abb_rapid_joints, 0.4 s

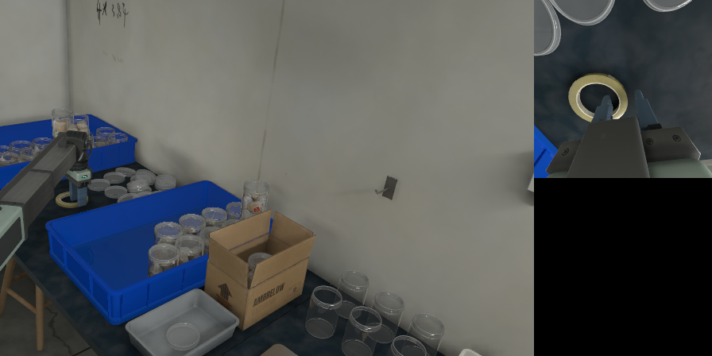R joints -46 90 175 197 0 -90 46, 658 626 26, 0 0 -100, 0 -100 0, 42. Camera -34 -773 852, 70 58 -41, 68 -72 14
MoveAbsJ [-45.8,90.3,174.5,197.5,0.0,-90.2,46.0], vmax, fine, tool0;
g_MoveTo 41.6;

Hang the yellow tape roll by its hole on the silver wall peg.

MoveAbsJ [-45.8,89.5,174.7,197.5,0.0,-89.4,46.0], vmax, fine, tool0;
